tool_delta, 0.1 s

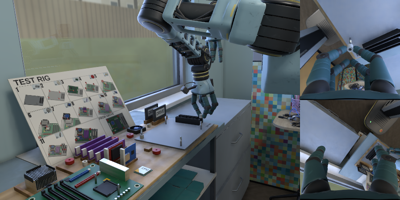R 293 76 1160, 0 100 0, -2 0 -100, 112, tips 19 -66 131, 19 66 131, -19 66 131, -19 -66 131. L 200 262 903, 13 99 6, -46 0 89, 10, tips 18 13 130, 19 -13 131, -19 -8 129, -19 8 129. Base. Camera 342, -1 22 98, 100 5 0

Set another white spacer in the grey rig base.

R500500500500500500500t500500500i500500500m500500500r500500500 L502500506500500500490t500497499i500505498m500500500r500500500 B500500500
